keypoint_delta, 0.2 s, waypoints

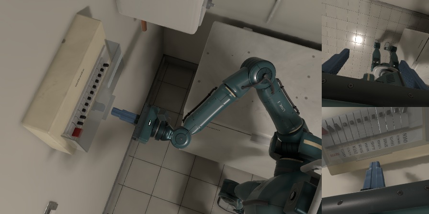R -135 958 332, -93 -16 33, 33 1 94, 0. L -5 896 -60, 0 100 0, 32 0 95, 110. Camera 2331, 0 94 34, 100 0 0

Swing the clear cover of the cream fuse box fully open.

R473496511500496498500496498 L500500500
